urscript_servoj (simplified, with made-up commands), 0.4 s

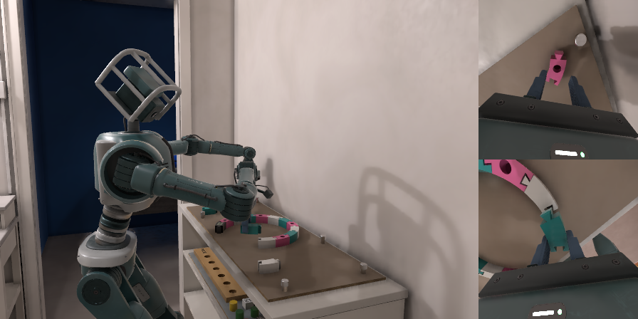R joints 74 20 -78 102 -103 99 102, 414 -30 80, 0 0 -100, -40 -92 0, 32. L joints 92 59 -103 55 98 -81 -126, 518 528 71, 0 -1 -100, 85 -52 0, 44. Torso joints 398. Base. Camera 192 -1317 512, 15 98 -14, 99 -15 0
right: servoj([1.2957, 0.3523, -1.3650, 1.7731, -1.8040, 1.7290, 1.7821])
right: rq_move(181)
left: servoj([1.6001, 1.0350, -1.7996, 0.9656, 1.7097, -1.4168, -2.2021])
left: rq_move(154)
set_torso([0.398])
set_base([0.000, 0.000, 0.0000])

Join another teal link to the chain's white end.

right: servoj([1.2961, 0.3524, -1.3648, 1.7722, -1.8039, 1.7295, 1.7828])
right: rq_move(204)
left: servoj([1.5884, 1.0217, -1.7937, 0.9136, 1.7082, -1.4159, -2.2230])
set_base([0.000, 0.000, 0.0002])
